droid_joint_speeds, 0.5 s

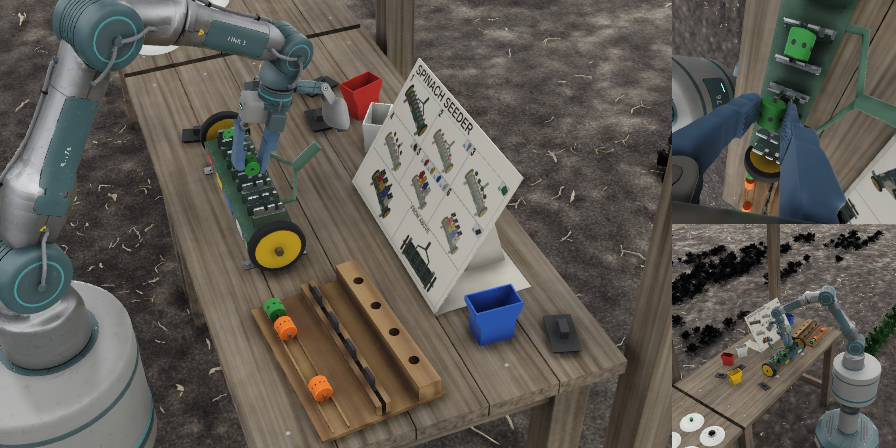R joints 2 27 95 7 74 108, 522 15 138, -28 12 -95, 88 -36 -31, 30. Torso joints 115. Base. Camera -283 -1196 1196, 48 59 -64, 75 -66 -5

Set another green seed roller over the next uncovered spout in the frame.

[0.00, 0.05, 0.06, 0.00, -0.11, -0.01, 0.72, 0.000, 0.000, 0.000, 0.000]
